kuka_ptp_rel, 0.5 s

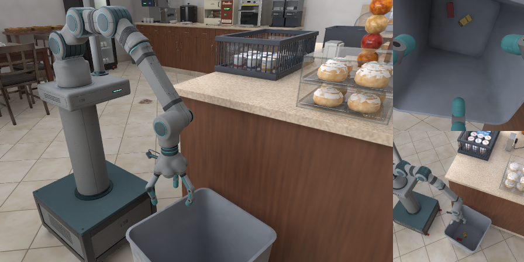R joints -2 59 17 66 0 37 -61, 659 -43 596, 2 0 -100, 44 90 1, 119, tips 0 -70 179, 60 35 179, -60 35 179. Camera 1242 -632 1237, -56 71 -42, 79 62 -1

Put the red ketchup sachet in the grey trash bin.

PTP_REL {A1 0.14, A2 -6.14, A3 2.34, A4 6.82, A5 0.22, A6 -2.85, A7 -0.31}
GRIP(184.5)
SET_thumb({thumb_x 0.0, thumb_y -26.3, thumb_z 0.2})
SET_index({index_x 18.4, index_y 10.5, index_z 1.3})
SET_middle({middle_x -18.4, middle_y 10.6, middle_z 1.3})
